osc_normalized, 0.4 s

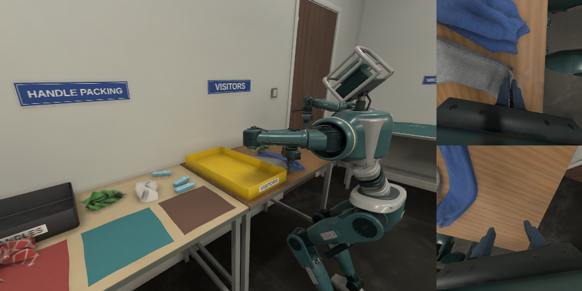R 420 -269 952, 1 0 -100, 51 -86 0, 61. L 289 102 809, 2 -2 -100, -94 33 -3, 4. Base. Camera -289 1059 1287, 76 -58 -30, -61 -79 -2

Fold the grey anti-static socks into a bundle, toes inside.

[0.000, 0.000, 0.000, 0.000, 0.000, 0.000, -0.10, 0.124, -0.059, 0.212, 0.049, 0.110, 0.005, 0.94, 0.000, 0.000, 0.000]
